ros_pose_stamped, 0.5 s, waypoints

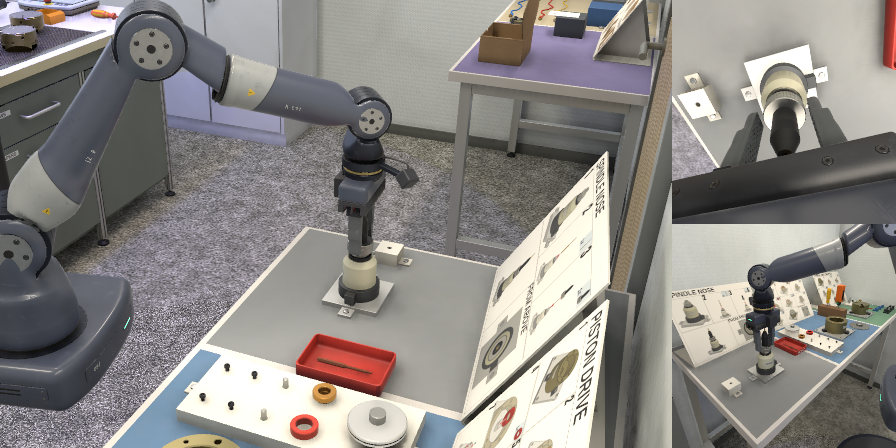R 566 191 965, 0 -1 -100, -20 -98 1, 51. Camera 672 -915 1593, -12 87 -48, 99 14 1
pose: {position: {x: 0.5662, y: 0.1913, z: 0.9654}, orientation: {x: 0.995, y: -0.101, z: -0.001, w: 0.004}}
gripper: {position: 0.0514}

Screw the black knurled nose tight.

pose: {position: {x: 0.5667, y: 0.1907, z: 0.9654}, orientation: {x: 0.995, y: -0.103, z: 0.000, w: 0.004}}
gripper: {position: 0.0314}
